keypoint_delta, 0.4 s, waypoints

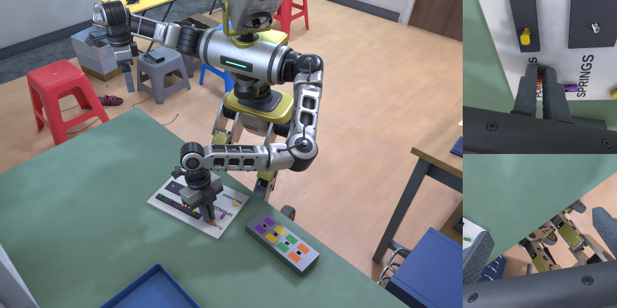R -329 622 1024, 0 100 0, -31 0 95, 110. L -70 856 657, 17 97 -19, 76 -1 66, 8. Base. Camera 879, 0 68 73, 100 1 0

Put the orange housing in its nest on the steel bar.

R500500500 L531461504467502476479493478 B500500500
